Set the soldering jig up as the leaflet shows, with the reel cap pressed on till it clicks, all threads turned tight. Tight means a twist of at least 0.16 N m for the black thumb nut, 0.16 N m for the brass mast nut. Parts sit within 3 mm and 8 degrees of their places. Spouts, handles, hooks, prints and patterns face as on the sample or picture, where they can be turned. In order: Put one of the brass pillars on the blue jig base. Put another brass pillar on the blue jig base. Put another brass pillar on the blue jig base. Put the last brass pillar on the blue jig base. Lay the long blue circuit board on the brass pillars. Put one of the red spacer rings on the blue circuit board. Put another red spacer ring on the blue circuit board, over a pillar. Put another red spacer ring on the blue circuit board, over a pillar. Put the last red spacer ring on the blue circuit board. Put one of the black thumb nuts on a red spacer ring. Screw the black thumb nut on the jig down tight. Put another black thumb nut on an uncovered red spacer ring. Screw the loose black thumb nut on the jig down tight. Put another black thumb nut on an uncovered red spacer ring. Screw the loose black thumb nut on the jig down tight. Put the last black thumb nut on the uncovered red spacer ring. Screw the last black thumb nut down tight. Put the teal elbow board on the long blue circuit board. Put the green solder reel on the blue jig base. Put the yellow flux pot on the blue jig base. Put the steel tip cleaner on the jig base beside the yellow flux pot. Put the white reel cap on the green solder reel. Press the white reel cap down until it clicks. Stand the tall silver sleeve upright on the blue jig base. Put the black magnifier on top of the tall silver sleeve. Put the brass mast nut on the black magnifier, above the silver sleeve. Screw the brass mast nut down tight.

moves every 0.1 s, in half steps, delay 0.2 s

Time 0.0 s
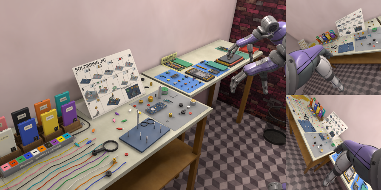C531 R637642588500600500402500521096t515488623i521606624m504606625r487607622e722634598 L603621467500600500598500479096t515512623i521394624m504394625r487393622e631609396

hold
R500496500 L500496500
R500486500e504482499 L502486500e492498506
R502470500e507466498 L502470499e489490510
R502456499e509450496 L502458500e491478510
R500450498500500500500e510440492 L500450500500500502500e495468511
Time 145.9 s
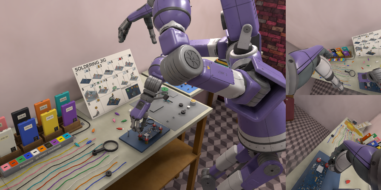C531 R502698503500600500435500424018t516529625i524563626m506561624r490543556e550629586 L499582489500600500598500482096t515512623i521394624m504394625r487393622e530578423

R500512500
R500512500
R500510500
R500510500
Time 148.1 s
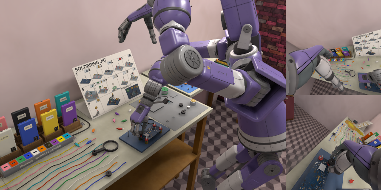C531 R502704503500600500435500424031t516523625i524570626m506567625r490543558e550632585 L499582489500600500598500482096t515512623i521394624m504394625r487393622e530578423

Rr500499504
Rr500499503
Rr500499502
hold
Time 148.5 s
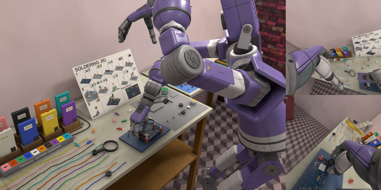C531 R502704503500600500435500424038t515520625i524574626m506573625r490541564e550632585 L499582489500600500598500482096t515512623i521394624m504394625r487393622e530578423

hold
R504500501
R531498501
R553498502
R532498504
R497500505
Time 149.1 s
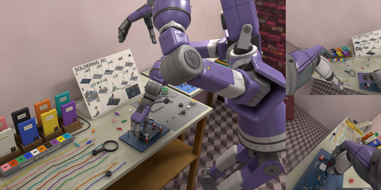C531 R504704503500600500435500424039t515520625i524574626m506573625r490540566e551633586 L498582488500600500598500482096t515512623i521394624m504394625r487393622e530578423

R469502517m500492498e491480496
R462502530m500492498e492476500
R468500538m500492498e500480508
R478502530i499497500e502490509
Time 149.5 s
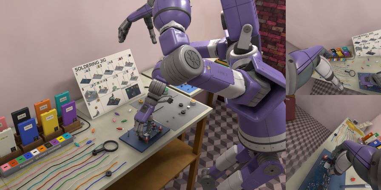C531 R505703505500600500435499424041t515520625i524574626m506576626r490540566e552631588 L499582488500600500598500482096t515512623i521394624m504394625r487393622e530578423

R470500489502500500500i498494499m500501500e481498475
R462502446i498493499m500503501
R480498446i499497499
R508500475500500500500i501500500
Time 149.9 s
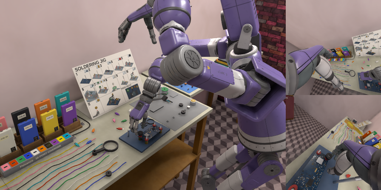C531 R499703506500600500435500424038t515520625i524573626m506571625r490540566e549630584 L499582489500600500598500482096t515512623i521394624m504394625r487393622e530578423

R525500492i501501500
R524500485t504503500
R516500475
R512500476t505505499
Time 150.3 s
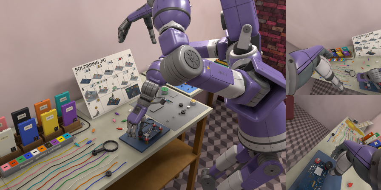C531 R499703501500600500435500424040t512518625i524572625m506573625r490540566e548631582 L498582489500600500598500482096t515512623i521394624m504394625r487393622e530578423

R535500506t504508499
R556500540t502509499
R533500541t500503500
R496500524t498499500
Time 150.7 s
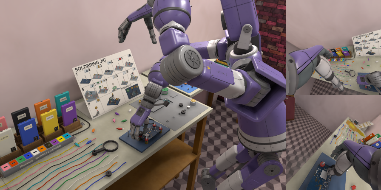C531 R504703498500600500435500424039t517520624i524573625m506573625r490540566e549633582 L498582488500600500598500482096t515512623i521394624m504394625r487393622e530578423

R466502521t498497500m499495499e492480498
R458502531m499493498
R468500538m499493498
R478500530m500497499
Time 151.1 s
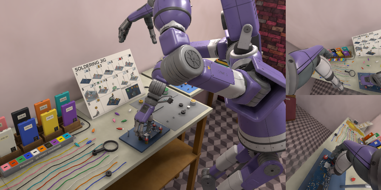C531 R506703504500600500436500423039t516522624i524573625m507578626r490540566e552632588 L499582488500600500598500482096t515512623i521394624m504394625r487393622e530578423

R473502485m500501500
R462502446i499493500m500502501
R480500448i499497500
R506498477i499500500
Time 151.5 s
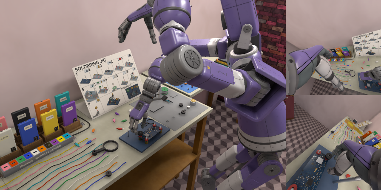C531 R499704506500600500435500424038t515520624i524574625m506572625r490540566e549630583 L499582489500600500598500482096t515512623i521394624m504394625r487393622e530578423

R525498490i500501500
R526500486t503502500
R516500475t504503500
R512500476t504505500
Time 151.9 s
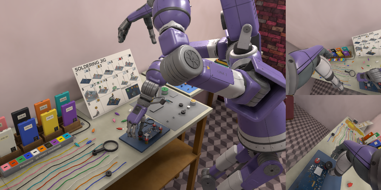C531 R499704501500600500435500424040t512518624i523573625m506574625r490540566e548631582 L498582489500600500598500482096t515512623i521394624m504394625r487393622e530578423

R535500506t504507500e512500519
R555500538t502508500e531496551
R535500541t500503500
R495500521t499499500
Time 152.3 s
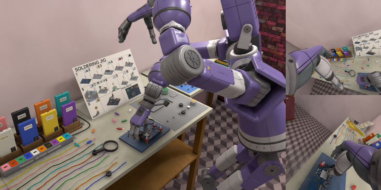C531 R506704500500600500435500424038t516521624i524573625m506574625r490540566e551632586 L498582488500600501598500482096t515512623i521394624m504394625r487393622e530578423

R466502521t498498500m500495499
R458502531m499494499
R469502536m499493498
R478500530
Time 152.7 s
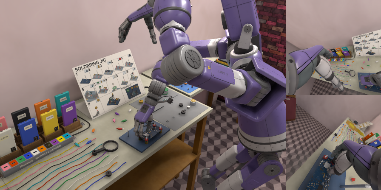C531 R506703504500600500436500423039t516521624i524573625m507578626r490540566e552631587 L499582488500600500598500482096t515512623i521394624m504394625r487393622e530578423

R473502485i499494499m500500499
R460502445i499493499m500502501
R470500445i500498500
R486498474
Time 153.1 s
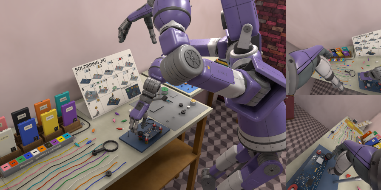C531 R500704508500600500435500424037t515521624i524575626m506571624r490540566e551630587 L499582489500600500598500482096t515512623i521394624m504394625r487393622e530578423

Ri500501500
Ri500501500
R502500499t502503500
R510500500t503503500
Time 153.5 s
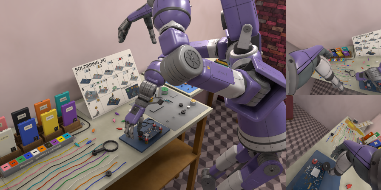C531 R496704501500600500435500424040t513518625i524573625m506573625r490540566e547630580 L498582489500600500598500482096t515512623i521394624m504394625r487393622e530578423

R520500501e504496511
R526500494t504503500
R527500484t505503500
R517500473
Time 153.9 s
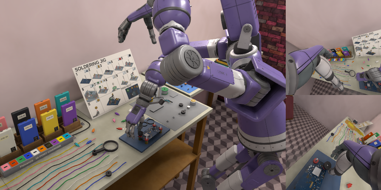C531 R498704501500600500435500424039t512519624i524573625m506573625r490540566e548630582 L498583489500600500598500482096t515512623i521394624m504394625r487393622e530578423

R512500474t506506499
R534498506t504508499
R554500540t501508499
R535502543t499502500
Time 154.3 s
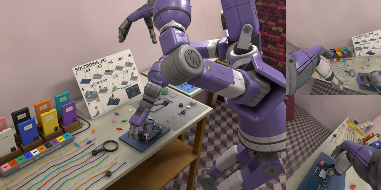C531 R502704498500600500435500424041t517517625i524573625m506573625r490540566e547632581 L499582489500600500598500482096t515512623i521394624m504394625r487393622e530578423

R496502524t497498500
R466502521
R460502530t498497500m499493498
R469500536m500493498
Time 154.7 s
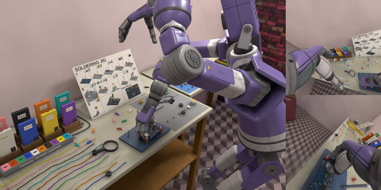C531 R508704503499600499436499423038t517523624i524573625m507579626r490540566e552632588 L499582489500600500598500482096t515512623i521394624m504394625r487393622e530578423

R478500530m500497499e499482506
R470502487i499494499m500501500
R462502446i499493499
R480500446i500497500
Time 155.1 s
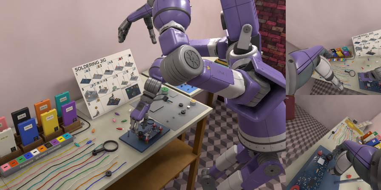C531 R502704509500600500435500424039t516521624i524578626m506572625r490540566e552629589 L498582489500600500598500482096t515512623i521394624m504394625r487393622e530578423

R508500477i500500501
R525498492i500501500
R526500486i500501500
R516500475t504503501
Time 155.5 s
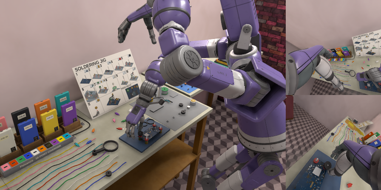C531 R498704501500600501435500424040t512518624i524572625m506573625r490540566e547630582 L498583488500600500598500482096t515512623i521394624m504394625r487393622e530578423

R512500474t504505500
R534500506
R554500540t502508499e531498551
R537502544t500503500
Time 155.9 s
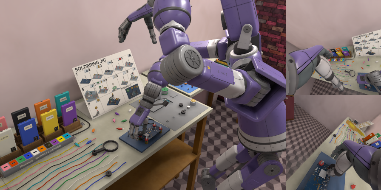C531 R503704497500600500435500424041t516517625i523573625m506573625r490540566e548632582 L499582488500600500598500482096t515512623i521394624m504394625r487393622e530578423

R497500522t499499500
R468502521
R458502529m499493499
R469500536t499499500m499493499
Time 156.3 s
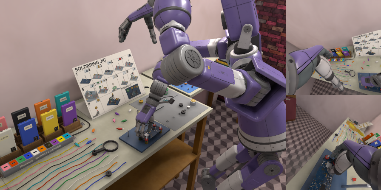C531 R508704503500600500436499424039t516522624i523573625m507579626r490540566e551631587 L499582489500600500598500482096t515512623i521394624m504394625r487393622e530578423

R478500530
R470502489i499494499m500500501
R462502444
R480500446
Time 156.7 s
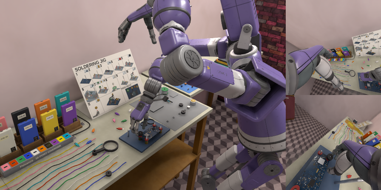C531 R502704509500600500435500424039t515521624i524578626m506572625r490540566e551628588 L498582489500600500598500482096t515512623i521394624m504394625r487393622e530578423

R508498475i500501500m500501500e493500488
R525498492
R526500486t503503500
R516500475t504503500
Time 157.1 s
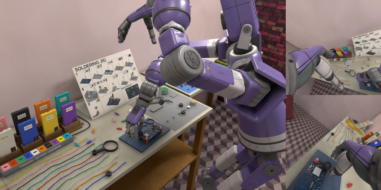C531 R499704501500600500435500424040t512518624i523573625m506573626r490540566e547629582 L498583488500600500598500482096t515512623i521394624m504394625r487393622e530578423

R512500474t505505500
R534500506
R554500540t502508499
R537500544t500503499
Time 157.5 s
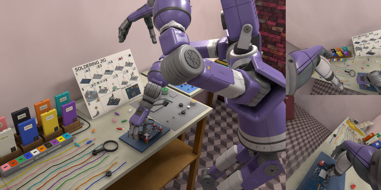C531 R502704498500600500435500424043t515515625i523573625m506573626r490540566e547631580 L499582489500600500598500482096t515512623i521394624m504394625r487393622e530578423

R497500522t499499500
R466502521t498498500
R460502530m500493498e494476501
R469500536t499499500m500493498
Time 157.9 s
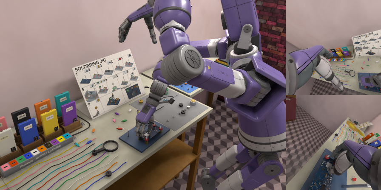C531 R508704503500600500436499424039t517522624i523573625m507579627r490540566e552631587 L499582489500600500598500482096t515512623i521394624m504394625r487393622e530578423

R482500531i500497500
R495502495i499494500m500501500
R504502458i500492499
R506502456i500493499
